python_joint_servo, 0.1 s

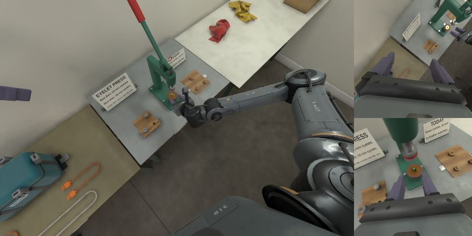R joints 63 55 -101 122 -2 -68 -81, 516 -191 123, 80 -2 -60, -3 -100 0, 45. L joints 136 45 -117 91 -70 33 -85, 570 249 470, 29 -31 -90, -72 -69 1, 94. Torso joints 462. Base. Camera 209 -27 749, 32 -18 -93, -48 -88 0
right.servo_j([1.095, 0.952, -1.759, 2.132, -0.035, -1.193, -1.409])
right.gripper.move(0.045)
left.servo_j([2.378, 0.788, -2.038, 1.582, -1.217, 0.569, -1.486])
left.gripper.move(0.094)
torso.move(0.462)
base.move(0.000, 0.000, 0.000)

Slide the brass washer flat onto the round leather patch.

right.servo_j([0.888, 0.922, -1.468, 2.184, -0.278, -1.338, -1.295])
left.servo_j([2.378, 0.788, -2.038, 1.583, -1.218, 0.569, -1.485])
